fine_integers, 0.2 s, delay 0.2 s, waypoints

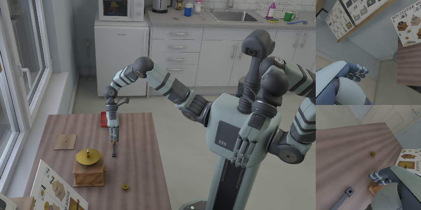R 247 -537 120, -8 -7 -99, 67 73 -11, 81, tips 12 -15 102, 18 91 104, 3 92 103, -10 93 100. L 452 109 505, 0 0 -100, -100 0 0, 81, tips 13 10 103, 18 -89 104, 3 -89 105, -11 -90 102. Base. Camera 1088 230 1023, -71 -45 -54, -57 82 7
24727,-53682,11991,-11236,-28784,1533,8060,1164,-1470,10162,1784,9072,10357,347,9247,10251,-1042,9324,9958,45155,10928,50501,22212,-22214,-31,8060,1262,1030,10332,1774,-8901,10427,338,-8950,10526,-1055,-9013,10209,0,0,0

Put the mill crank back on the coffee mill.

24190,-54663,9491,-11555,-28606,1506,8060,1055,-2676,9365,1791,10552,9344,350,10472,9551,-1042,10606,9201,45145,10908,50429,22212,-22214,-13,8060,1262,1030,10332,1774,-8901,10427,338,-8950,10526,-1055,-9013,10209,-3,7,-4
